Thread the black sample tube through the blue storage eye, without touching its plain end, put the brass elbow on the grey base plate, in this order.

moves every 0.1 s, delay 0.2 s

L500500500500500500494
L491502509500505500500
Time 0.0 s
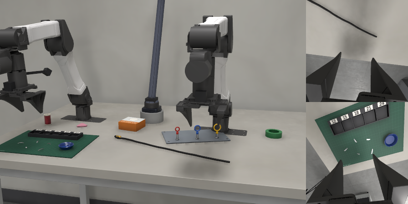C513 R392574524500600499595499469075 L533574478499600500595501469075

L476505522500514500495
L465507532500521500500
L459508537499525499494
L459509538499525499500
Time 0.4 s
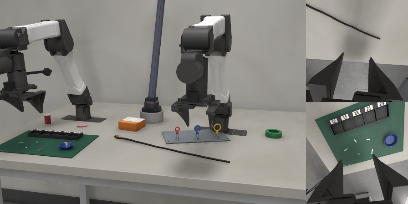C513 R392574524500600499595499469075 L528576483499600500591501459064

L459509539499526499495
L460510539500525500500
L459510539500525500494
L459510538500525499500
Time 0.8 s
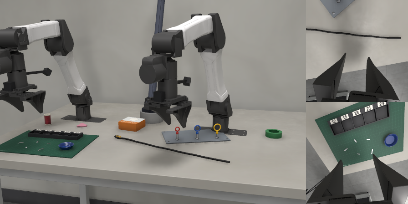C513 R392574524500600499595499469075 L512579497500600500574500432053

L459510537499524499495
L459512536499523499500
L458513536499521500495
L458515537500521500500
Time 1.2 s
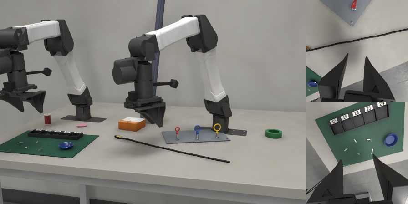C513 R392574524500600499595499469075 L495583513500600500547500412042

L458515536500521500494
L458515536500521500500
L458515536499521500495
L458515537499521500500
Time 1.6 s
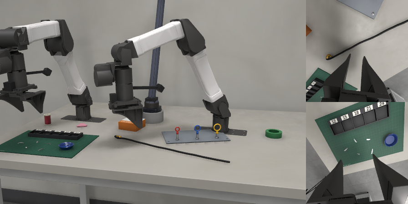C513 R392574524500600499595499469075 L481588525500600500526500403031

L458516537500521500500
L468512529500516500500
L483507516500509499500
L495503506500504499500
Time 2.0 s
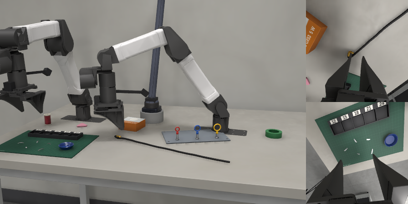C513 R392574524500600499595499469075 L465593538499600500500500400026

hold
hold
L500501500499496500500
L500501500499489502500
L500502500498483504500
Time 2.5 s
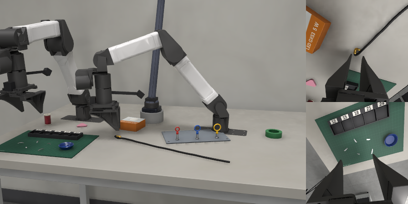C513 R392574524500600499595499469075 L462594541499600500495500400026

L499501499498480505500
L498500499497479505500
L498501499497479505500
L498501499497479506500
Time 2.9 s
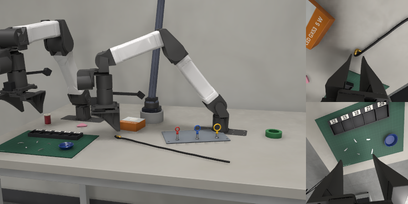C513 R392574524500600499595499469075 L462595541496600498516498401026

L498501499498479506500
L498501499498479506500
L498501499498479505500
L498501499497479505500
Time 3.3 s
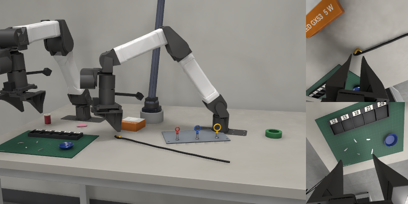C513 R392574524500600499595499469075 L462595541491599493538497408026

L498501498497479505500
L498501498497479506500
L498502498497479506500
L498504498497479505500
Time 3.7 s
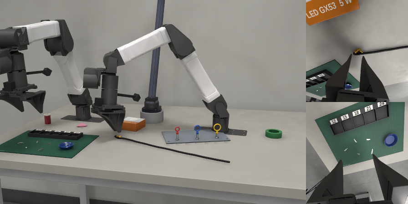C513 R392574524500600499595499469075 L462596541488598488562498421026

L498506498497479504500
L498506498497484503500
L499503498498491502500
hold
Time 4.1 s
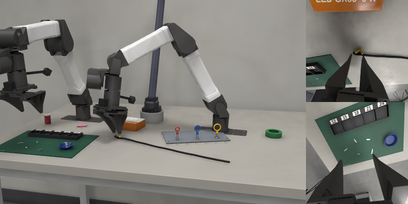C513 R392574524500600499595499469075 L461598540486597480582500442026

hold
L498499500
L495499501
L492500503
L493502502
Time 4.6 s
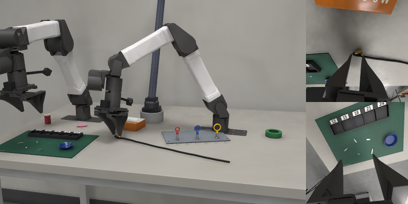C513 R392574524500600499595499469075 L461599540487597479584500446026

L497503501
hold
hold
hold
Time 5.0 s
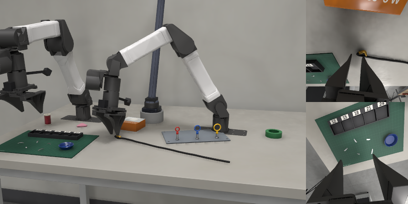C513 R392574524500600499595499469075 L459599541486597479584500446026

L500503500
L500505501
L500506501
L500506501
L501506502502499498500
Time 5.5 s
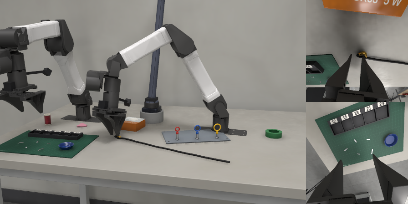C513 R392574524500600499595499469075 L459600541486597479584500446026

L502506503505499496500
L502505504509499494500
L503505505513500492500
L503506506515500491500
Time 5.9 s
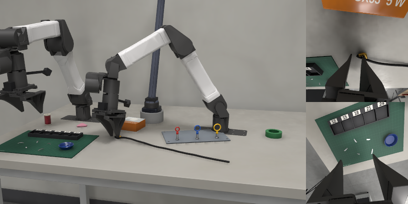C513 R392574524500600499595499469075 L459601541489598482585500447026

L504506506515500491500
L504506505511500493500
L504506505507500495500
hold
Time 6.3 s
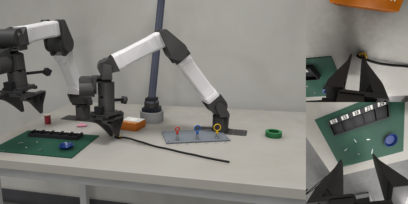C513 R392574524500600499595499469075 L459601542497600497584501446026

hold
L504506504503500498494
L505506503
L505506503503500498494
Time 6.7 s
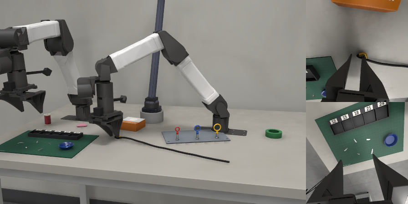C513 R392574524500600499595499469075 L460601541498600497584500446020

L506507502
L505507503502500498494
L506506503502500498500
L506506502502500498496
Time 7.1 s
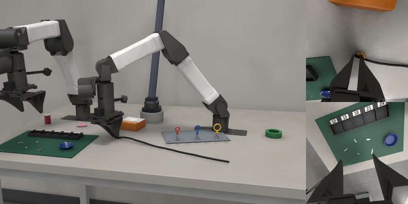C513 R392574524500600499595499469075 L460601541498600498584501446013

L507506502
L507506502501500497500
hold
L506506502501500496496
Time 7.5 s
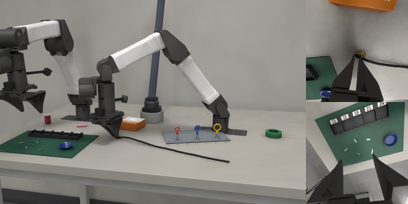C513 R392574524500600499595499469075 L460601541497600499585502447012

hold
hold
L505504501500500497490
L504503500
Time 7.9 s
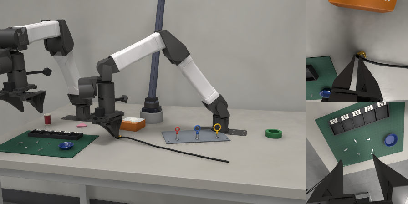C513 R392574524500600499595499469075 L460601541498600499585502447011

L503503500
hold
hold
hold
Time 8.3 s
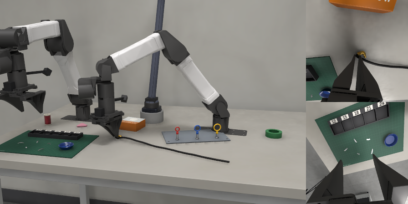C513 R392574524500600499595499469075 L460601541498600500585501447010

hold
hold
hold
hold
